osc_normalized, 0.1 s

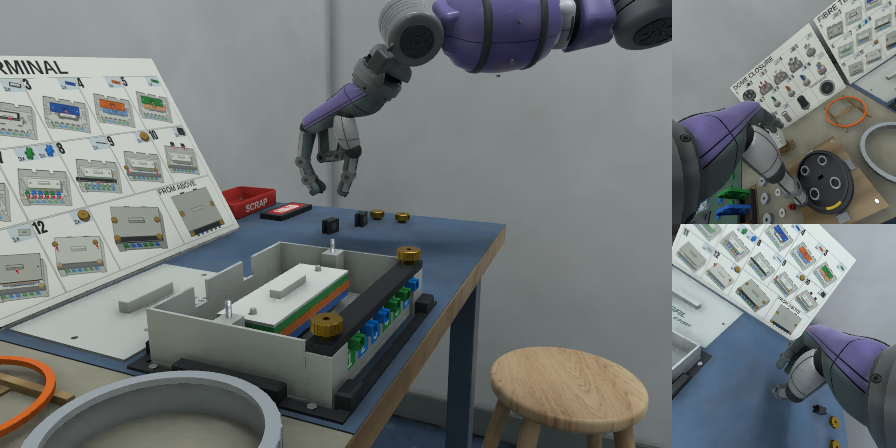R 495 -302 96, 0 0 -100, 100 -5 0, 23, tips 15 28 125, 24 66 125, 6 66 125, -10 40 66. L 411 353 255, 0 0 -100, -100 0 0, 96, tips 15 12 123, 21 -106 124, 4 -106 125, -13 -107 122. Base. Camera 156 400 245, 41 -88 -25, -91 -42 -1

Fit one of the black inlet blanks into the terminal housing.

[0.059, -0.124, -0.019, 0.011, 0.004, -0.056, 0.50, 0.000, 0.000, 0.000, 0.000, 0.000, 0.000, 0.000, 0.000, 0.000, 0.000, 0.000, 0.000, 0.000, 0.000, 0.000, 0.000, 0.000, 0.000, -1.00, 0.000, 0.000, 0.000, 0.000, 0.000, 0.000, 0.000, 0.000, 0.000, 0.000, 0.000, 0.000, 0.000, 0.000, 0.000]
